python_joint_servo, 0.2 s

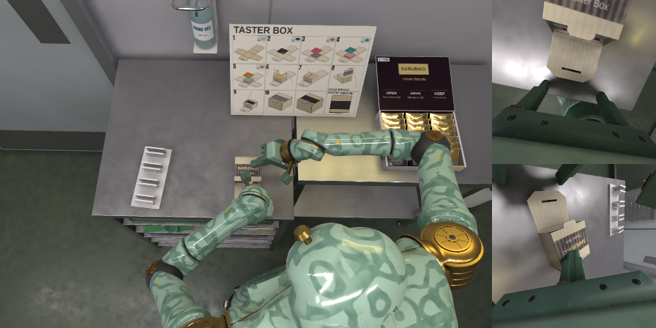R joints 66 38 -84 107 -129 45 78, 471 -19 914, 27 66 -70, 25 66 71, 0. L joints 41 19 -66 117 85 -135 104, 347 39 865, 13 -5 -99, -37 -93 0, 90. Torso joints 353. Base. Camera 117 144 1934, 33 -13 -93, -35 -94 0
right.servo_j([1.150, 0.668, -1.473, 1.861, -2.248, 0.784, 1.370])
right.gripper.move(0.000)
left.servo_j([0.710, 0.325, -1.145, 2.048, 1.484, -2.351, 1.815])
left.gripper.move(0.090)
torso.move(0.353)
base.move(0.000, 0.000, 0.000)

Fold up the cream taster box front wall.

right.servo_j([1.149, 0.664, -1.478, 1.855, -2.247, 0.788, 1.367])
left.servo_j([0.678, 0.329, -1.137, 2.075, 1.355, -2.297, 1.758])
left.gripper.move(0.062)
